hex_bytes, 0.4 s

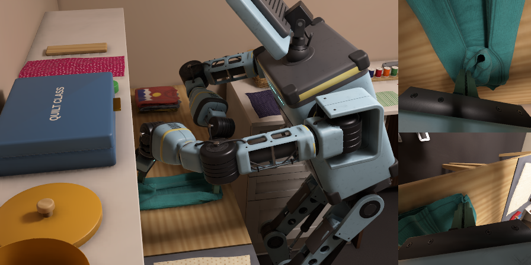R 49 960 1229, -10 86 -51, 24 -47 -85, 2. L -200 945 1258, -28 96 9, -31 0 -95, 2. Base. Camera 990, 0 52 86, 100 1 0

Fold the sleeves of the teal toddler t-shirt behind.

8027FC7FE7FB7F6800FC68007EC81671C8417D0FFF800800800
